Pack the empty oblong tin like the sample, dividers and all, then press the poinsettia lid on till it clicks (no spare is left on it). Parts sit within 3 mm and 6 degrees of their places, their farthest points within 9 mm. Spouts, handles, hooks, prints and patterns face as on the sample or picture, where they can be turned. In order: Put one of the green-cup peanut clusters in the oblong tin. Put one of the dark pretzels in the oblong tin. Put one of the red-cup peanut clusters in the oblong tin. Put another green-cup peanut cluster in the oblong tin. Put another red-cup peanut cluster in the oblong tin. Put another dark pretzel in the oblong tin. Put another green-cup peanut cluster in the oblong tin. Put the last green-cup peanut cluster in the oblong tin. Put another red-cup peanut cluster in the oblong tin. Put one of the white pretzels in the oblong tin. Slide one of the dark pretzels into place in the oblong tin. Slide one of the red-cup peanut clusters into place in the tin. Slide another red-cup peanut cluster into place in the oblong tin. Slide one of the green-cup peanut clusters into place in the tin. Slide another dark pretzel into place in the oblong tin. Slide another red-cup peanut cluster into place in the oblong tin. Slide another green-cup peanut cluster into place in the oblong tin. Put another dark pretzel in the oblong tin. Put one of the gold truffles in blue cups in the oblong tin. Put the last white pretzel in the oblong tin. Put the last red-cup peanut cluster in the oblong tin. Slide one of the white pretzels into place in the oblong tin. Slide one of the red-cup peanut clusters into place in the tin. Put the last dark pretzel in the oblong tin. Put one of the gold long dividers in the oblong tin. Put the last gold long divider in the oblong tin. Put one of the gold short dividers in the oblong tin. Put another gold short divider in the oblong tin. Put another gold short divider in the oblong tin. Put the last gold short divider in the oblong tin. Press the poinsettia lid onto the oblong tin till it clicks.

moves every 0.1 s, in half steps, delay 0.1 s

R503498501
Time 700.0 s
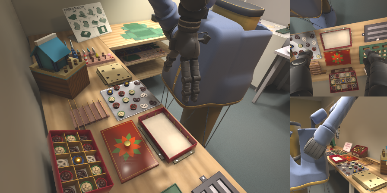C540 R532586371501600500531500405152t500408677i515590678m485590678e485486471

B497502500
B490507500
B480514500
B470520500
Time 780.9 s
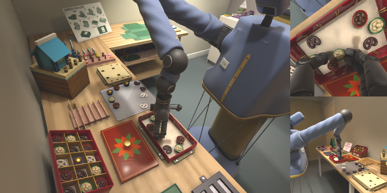C540 R524663380501600501495501400037t500470677i515529678m485529678e500533476

R503448501501502502500
R499434503
R492438510500506500500
R465460530500516500500e498484549
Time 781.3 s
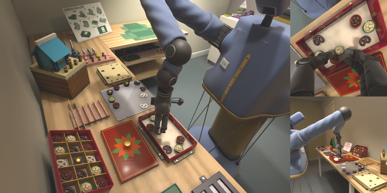C540 R524653381500600501494501400037t500470677i515529678m485529678e502528479

R436484553500528500500e488498567
R415498571500536500500e480512584
R403502582500542500500e479520592
R399502584500544500500e480522591
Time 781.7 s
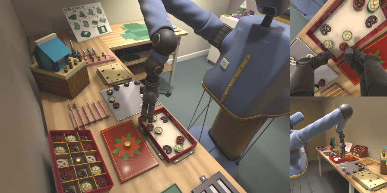C540 R510650393501600500473500404037t500470677i515529678m485529678e500527492

R399502584501544502500e485520588
R401502583501544502500e488522581
R399502584501544502500e491522579
R399502584501544502500e494522575
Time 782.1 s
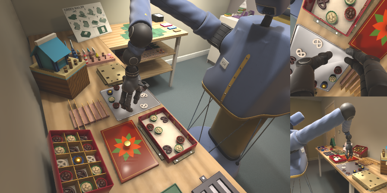C540 R489651411501600500444501417037t500470677i515529678m485529678e497531511

R399502584501544502500e497522569
R403502579501542502500e497522562
R413500572501538502500e497520552
R440500551501528502500
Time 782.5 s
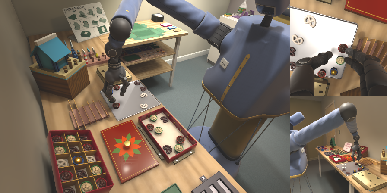C540 R468652428501600500421501438037t500470677i515529678m485529678e497535527

R466498529501516502500
R487498509
R498498501501502502500
hold
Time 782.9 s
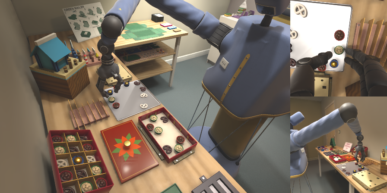C540 R460652434501600500415501447037t500470677i515529678m485529678e497537532

hold
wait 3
Rt500498500i500501500m500502500
R502502499
R502516499
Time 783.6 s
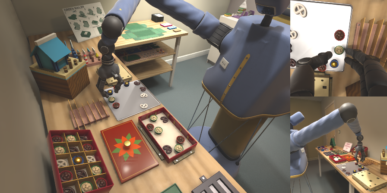C540 R461653434501600500415501447038t500469677i515530678m485530678e497537532

R502532499
R502542499
R502544499e488524493
R503532498
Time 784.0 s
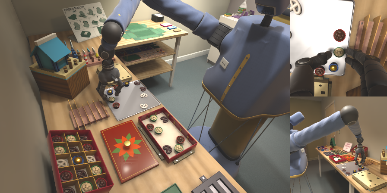C540 R460659434501600500415501447040t500468677i515530678m485531678e495541531

R503516498
hold
hold
hold
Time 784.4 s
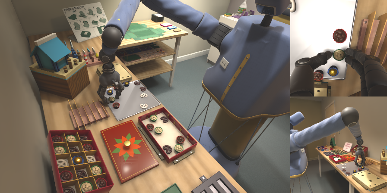C540 R461664434501600500415501447040t500468677i515530678m485531678e494543531

R502498499
Rt500504500i500495500m500495500
Rt500505500i500494500m500494500
Rt500505500i500494500m500494500
Rt500502500i500498500m500494500
Rt500502499i500498499m500498499
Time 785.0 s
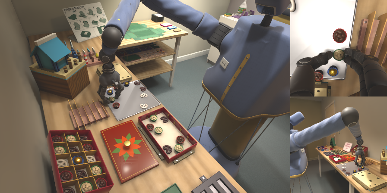C540 R461664434501600500415501447033t500471677i515526679m485527679e494543531

Rt500505498i500496498m500497498
R502496499t500507498i500495498m500496498
R502486499t500506499i500496499m500497499
R503472498t500505499
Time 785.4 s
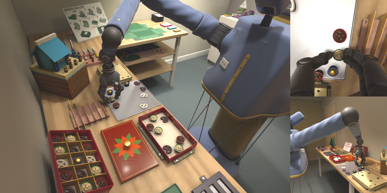C540 R460664434501600500415501447031t500472677i515525678m485525678e494543531

R504448500
R506432498
R517436486500498500500e513468491
R535458473503494501500
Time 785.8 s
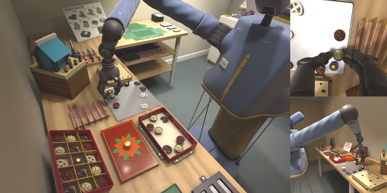C540 R461657434500600500415500447031t500472677i515525678m485525678e496539532

R563480450503490501500
R586496430500488500500e495494451
R600502419500486500500e495494441
R605502418500486500500t500506498m500496499e494496432
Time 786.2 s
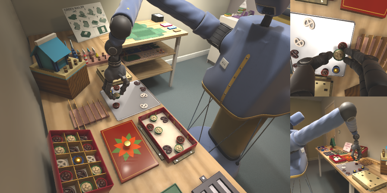C540 R470650426500600501418500443031t500472677i515525678m485525678e497534525

R605502416499486498500i500495499e497498428
R605502416499484498500t500507498m500495499e498498423
R605502416499484498500e500500419
R606502417499486498500e502500415
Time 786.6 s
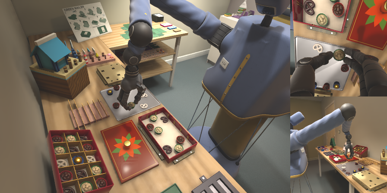C540 R490651409500600501424500435031t500472677i515525678m485525678e497532510

R606502417499486498500e506502410
R605502416499484498500e509502406
R603502417499484498500e514502403
R603502417500486500500e517504401
